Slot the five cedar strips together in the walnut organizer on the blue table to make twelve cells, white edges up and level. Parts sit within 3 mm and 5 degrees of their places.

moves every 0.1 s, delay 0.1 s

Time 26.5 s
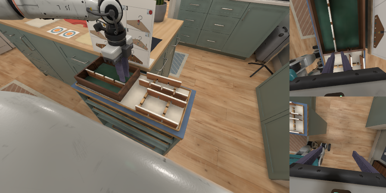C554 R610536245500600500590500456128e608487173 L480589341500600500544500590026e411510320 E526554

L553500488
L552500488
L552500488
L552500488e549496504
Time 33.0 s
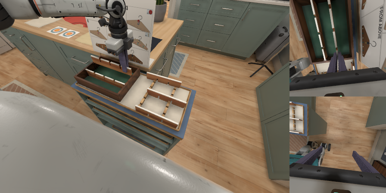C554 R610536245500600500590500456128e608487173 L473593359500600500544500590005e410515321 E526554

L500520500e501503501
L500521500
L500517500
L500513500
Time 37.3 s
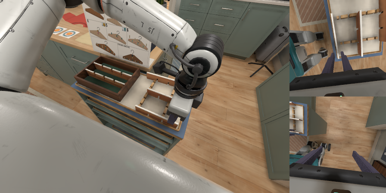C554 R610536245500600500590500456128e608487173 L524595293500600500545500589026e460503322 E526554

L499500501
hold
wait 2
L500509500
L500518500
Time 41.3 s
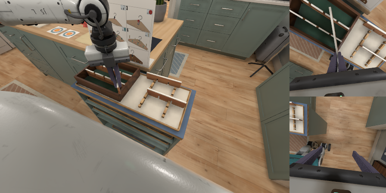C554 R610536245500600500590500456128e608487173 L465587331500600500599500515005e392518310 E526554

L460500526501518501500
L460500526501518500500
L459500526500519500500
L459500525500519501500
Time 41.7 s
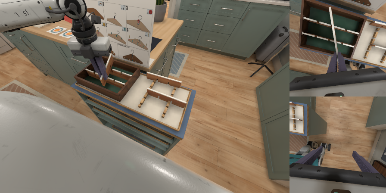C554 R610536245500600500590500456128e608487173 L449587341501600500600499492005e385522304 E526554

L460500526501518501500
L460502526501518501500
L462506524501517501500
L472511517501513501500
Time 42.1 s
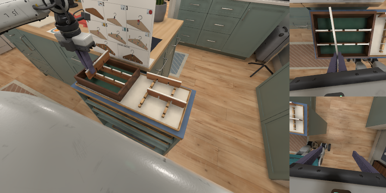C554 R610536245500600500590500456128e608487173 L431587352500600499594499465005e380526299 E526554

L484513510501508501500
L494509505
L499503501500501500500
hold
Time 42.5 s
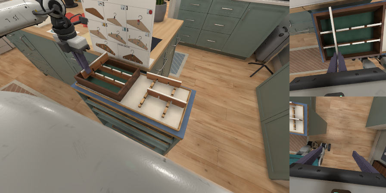C554 R610536245500600500590500456128e608487173 L425591355500600500590500456005e378528297 E526554

hold
hold
L501504500
L501509500
L501513500
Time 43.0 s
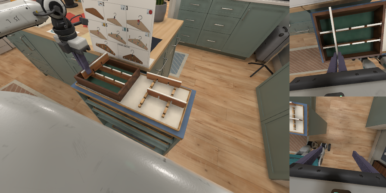C554 R610536245500600500590500456128e608487173 L425593355500600500590500456005e378528297 E526554

L501515500
L501519500
L500521500
L500518500
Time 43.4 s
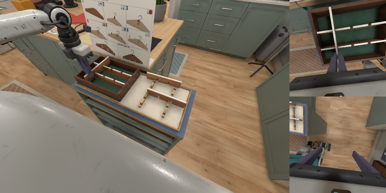C554 R610536245500600500590500456128e608487173 L426600355500600500590500456005e379529297 E526554

L500513500
L500507500
hold
hold
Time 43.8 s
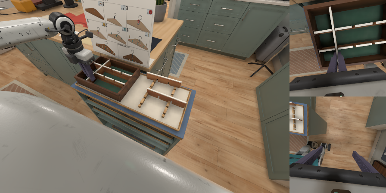C554 R610536245500600500590500456128e608487173 L426605355500600500590500456005e379530298 E526554

hold
hold
L500501500500500500521
hold
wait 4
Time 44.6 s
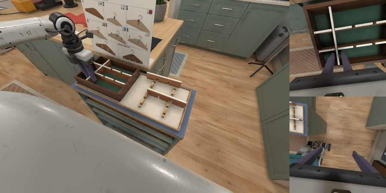C554 R610536245500600500590500456128e608487173 L426605355500600500590500456026e379530298 E526554

L500494500
L500483500
L505472499501497499500
L514465495500492500500e503491502
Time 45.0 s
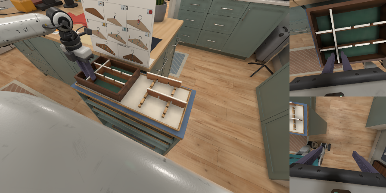C554 R610536245500600500590500456128e608487173 L426600355500600500590500456026e378530297 E526554

L527469491500487500500e508486509
L539482488500483500500e513486515
L545494485499481500500
L547499484499481500500
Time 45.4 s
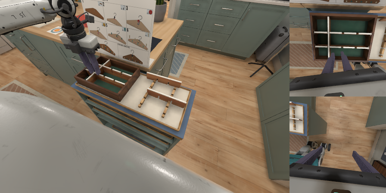C554 R610536245500600500590500456128e608487173 L439589351500600501597500476026e381525301 E526554

L548500484500482500500
L548500483500481499500
L548500484500481499500
L547500484499481499500
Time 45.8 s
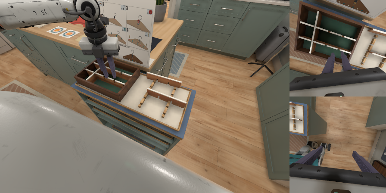C554 R610536245500600500590500456128e608487173 L462589343499600501600501507026e394519312 E526554

L548500484499481499500e534485520
L548500484500481499500
L548499484500481499500
L547500484500481499500
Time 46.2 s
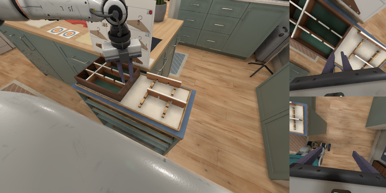C554 R610536245500600500590500456128e608487173 L481589337499600500595500531026e406514319 E526554

L547500485500481499500e543488512
L548500484500481499500e545489510
L548499484500481500500e546492508
L548500484500481499500e546494505
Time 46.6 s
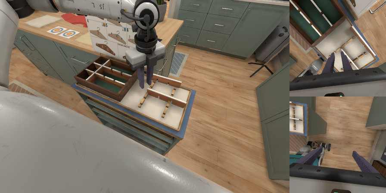C554 R610536245500600500590500456128e608487173 L501589330499600500582500557026e425510325 E526554

L547500485500481499500
L547500484500481499500
L548502484500482499500
L547504484500482499500
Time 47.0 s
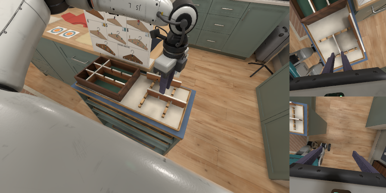C554 R610536245500600500590500456128e608487173 L522589323499600500563500578026e446508326 E526554

L540509487500484499500
L528515491500488499500
L515515495500493499500
hold
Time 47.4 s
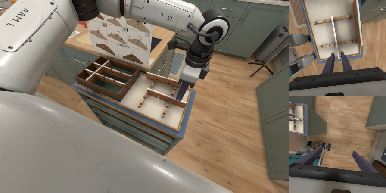C554 R610536245500600500590500456128e608487173 L537594318500600500545501589026e463510323 E526554

L501501500
hold
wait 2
L500509501e503500499
L500517501501500501500e506504499
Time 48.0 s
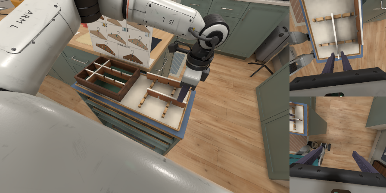C554 R610536245500600500590500456128e608487173 L538595318500600500544500590026e465511323 E526554

L500521501
L500520501500500500500
L500516501
L500512500
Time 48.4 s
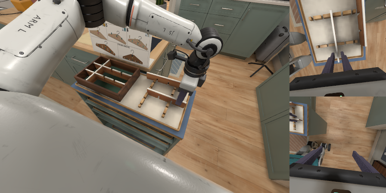C554 R610536245500600500590500456128e608487173 L538603318499600500544500590026e466514323 E526554

L500507499
hold
hold
L500499500500500500474
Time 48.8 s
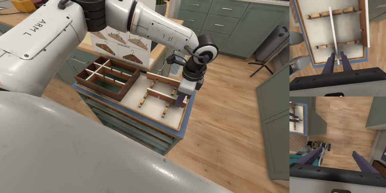C554 R610536245500600500590500456128e608487173 L538606318500600500544500590026e467516324 E526554

hold
hold
hold
hold
hold
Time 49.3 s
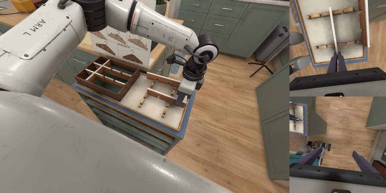C554 R610536245500600500590500456128e608487173 L538606318500600500544500590005e467515324 E526554

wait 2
L500492500
L500481500
L500468501500502500500
L497461501500504500500
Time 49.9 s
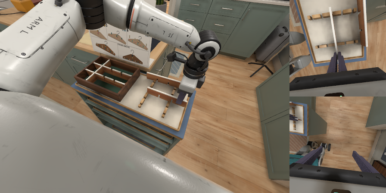C554 R610536245500600500590500456128e608487173 L538601318500600500545500590005e466512323 E526554

L486464504500509500500
L474473507500515501500
L465485511500518501500
L461495512499518500500e462497505
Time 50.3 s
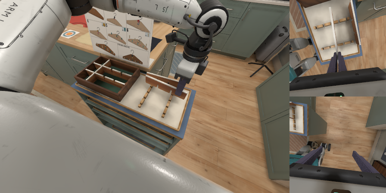C554 R610536245500600500590500456128e608487173 L532588320500600501556499583005e458507324 E526554

L459500512499518501500
L460500512500518501500
L460500513500518501500
L459500513500518501500
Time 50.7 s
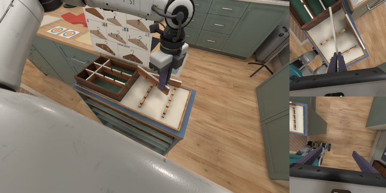C554 R610536245500600500590500456128e608487173 L515586325500600500577500564005e441507326 E526554

L459500512500518501500
L459500512500517501500
L460500513500518500500e462504491
L460500512500518501500e464506490
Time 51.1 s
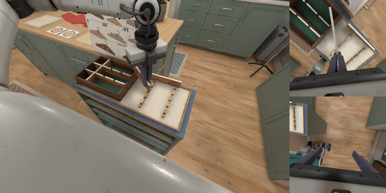C554 R610536245500600500590500456128e608487173 L495586331500600500592500539005e418511323 E526554

L459500512500518501500e463509488
L459501513500518501500e466510487
L460500513500518501500e466510485
L460500512500518501500e469510484
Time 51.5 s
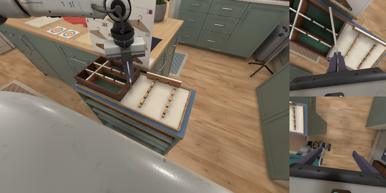C554 R610536245500600500590500456128e608487173 L477586337500600500599500512005e403515317 E526554

L460500512500518501500e469510482
L459500513500518500500e473511482
L459500513500518501500
L460500513500518501500
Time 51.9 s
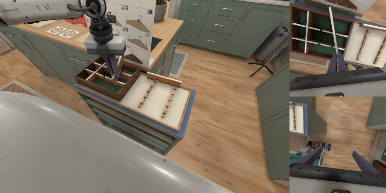C554 R610536245500600500590500456128e608487173 L460587342501600500599499485005e390520309 E526554

L460502512500518501500
L462506511501518500500
L472511509501513500500
L484513506500508501500
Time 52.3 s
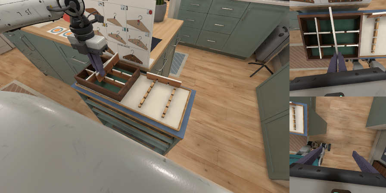C554 R610536245500600500590500456128e608487173 L445588347500600500593500462005e383524303 E526554

L493509503500504501500
hold
hold
hold
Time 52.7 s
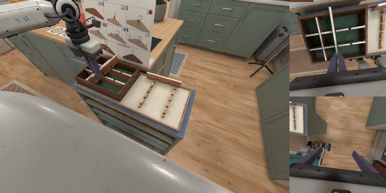C554 R610536245500600500590500456128e608487173 L440592348500600500590500455005e382526301 E526554

hold
hold
L500504500
L500509499
L500514500
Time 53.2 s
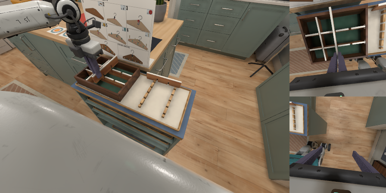C554 R610536245500600500590500456128e608487173 L440593348500600500590500456005e382526301 E526554

L501516501
L501519500
L500520500
L500518500
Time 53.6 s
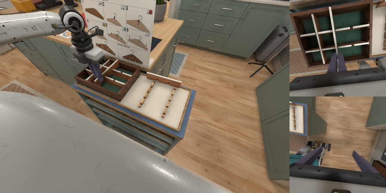C554 R610536245500600500590500456128e608487173 L440601348500600500590500456005e382528302 E526554

L500513500
L500507500
hold
hold
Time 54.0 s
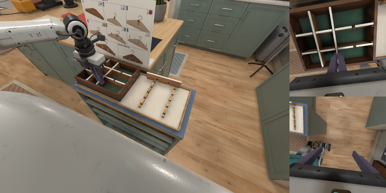C554 R610536245500600500590500456128e608487173 L440604348500600500590500456005e382528302 E526554

hold
hold
L500502500500500500521
hold
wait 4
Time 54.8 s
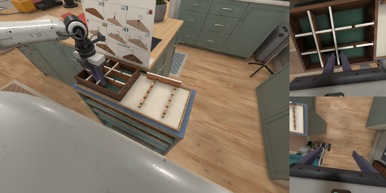C554 R610536245500600500590500456128e608487173 L440605348500600500590500456026e382528302 E526554

L500494500
L500484500
L503475500500497500500
L508468500500493500500e504489503
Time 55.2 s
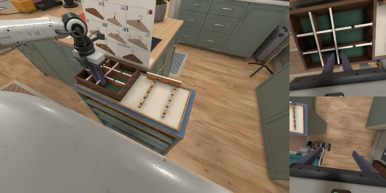C554 R610536245500600500590500456128e608487173 L441600348500600500590500456026e382528302 E526554

L517470500500489500500
L528480500500485500500
L536491500499482500500
L538496501500482500500
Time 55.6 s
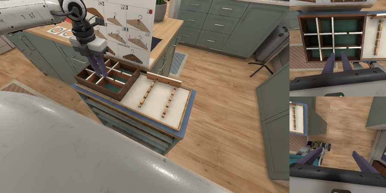C554 R610536245500600500590500456128e608487173 L448590348500600501595500470026e386523305 E526554

L539499501500482500500
L539500500500482499500
L539500500500482499500
L539500501500482499500
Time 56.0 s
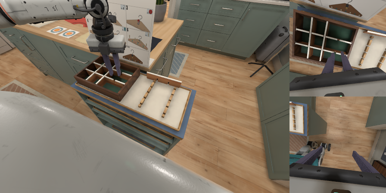C554 R610536245500600500590500456128e608487173 L467589348500600500600500501026e401517317 E526554

L538500501500482500500e533490516
L538500500500483500500e533490514
L539499501501483499500e533492512
L539500501500482499500
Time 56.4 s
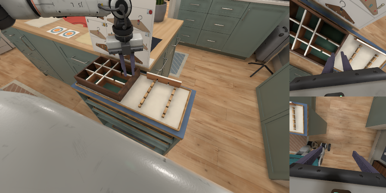C554 R610536245500600500590500456128e608487173 L481589349499600500597501524026e412515322 E526554

L539500500500482499500
L538500500500482500500
L538500501500482500500
L539500501501482499500
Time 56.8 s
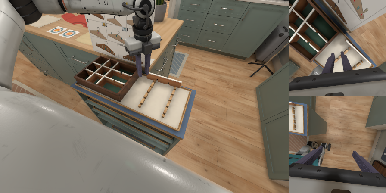C554 R610536245500600500590500456128e608487173 L498589349499600500587501549026e428513326 E526554

L539500501501483499500
L538500500500483499500
L538500500500482500500
L538501501501482500500e539499496
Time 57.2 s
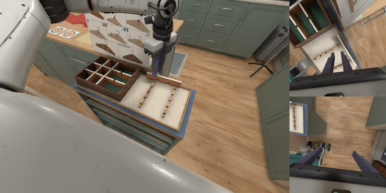C554 R610536245500600500590500456128e608487173 L515589349500600500571500570026e444513327 E526554

L538502501501483499500e538499494
L538504501500483499500e538505493
L533510501500485499500
L524515500501489500500
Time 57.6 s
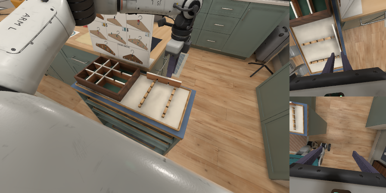C554 R610536245500600500590500456128e608487173 L532590349500600500550501587026e462514325 E526554

L513514500501493500500
L505507500
hold
hold
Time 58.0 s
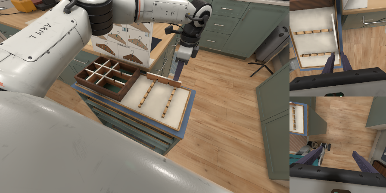C554 R610536245500600500590500456128e608487173 L539595349499600500539500592026e469518323 E526554

hold
hold
L500509501
L500517501
L500521501
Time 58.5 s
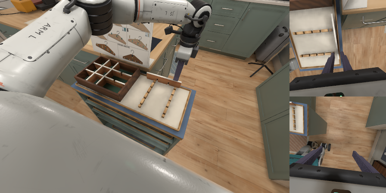C554 R610536245500600500590500456128e608487173 L539598349500600500539500592026e469519324 E526554

L500520501
L500516500
L500512500
L500506500
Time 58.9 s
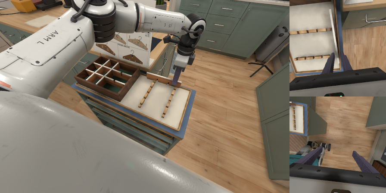C554 R610536245500600500590500456128e608487173 L539605350500600500540500592026e470523324 E526554

hold
hold
L500500500500500500474
hold
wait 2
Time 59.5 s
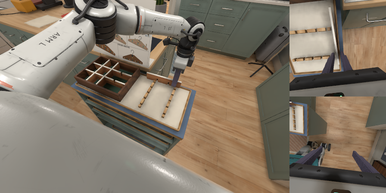C554 R610536245500600500590500456128e608487173 L539606350500600500540500592026e470523324 E526554

hold
hold
hold
hold
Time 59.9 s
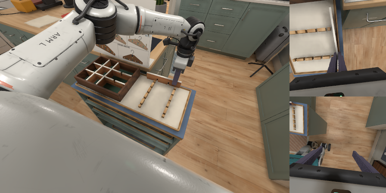C554 R610536245500600500590500456128e608487173 L539606350500600500540500592005e470523324 E526554

L500491500
L500480500
L500468500500501500500
L499461500500503500500
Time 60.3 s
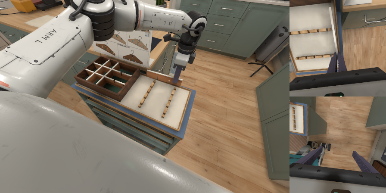C554 R610536245500600500590500456128e608487173 L539601350500600500540500592005e469521324 E526554

L490465496500510500500
L480474492500516500500
L472486489499518500500
L468494487499518501500
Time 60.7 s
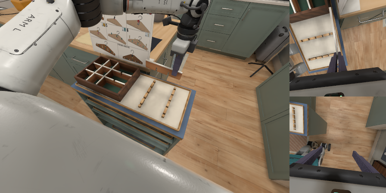C554 R610536245500600500590500456128e608487173 L531587347501600501558499582005e459513325 E526554

L466498486499519501500e464492504
L466499486499519500500e464493502
L466500486499518500500
L466501486500518501500
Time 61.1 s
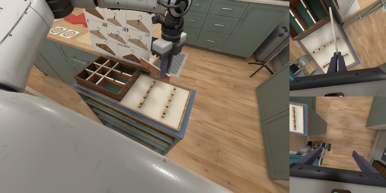C554 R610536245500600500590500456128e608487173 L516586341501600500578499562005e443510326 E526554

L466500487500518501500
L466500488500518501500
L465500489499518501500
L465500491499519501500
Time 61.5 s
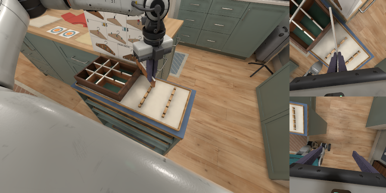C554 R610536245500600500590500456128e608487173 L503586336500600501591499542005e431510326 E526554

L465500494500519500500
L464500495500518500500
L464500498500518501500
L464500501500518501500e467505487
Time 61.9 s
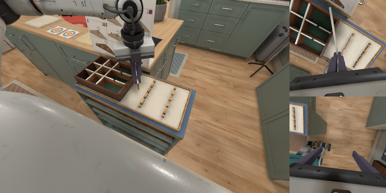C554 R610536245500600500590500456128e608487173 L486586333501600501599499511005e411513321 E526554

L464500503499518501500e469505486
L464500506500519501500
L465501509500519501500
L465501511500519501500
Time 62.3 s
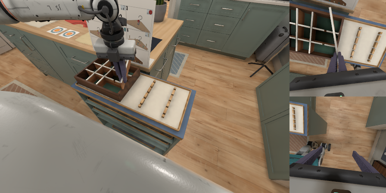C554 R610536245500600500590500456128e608487173 L470587336500600500599500483005e398517315 E526554

L466502512500518501500
L467505511500517500500
L475511508500514500500
L484514505500509501500
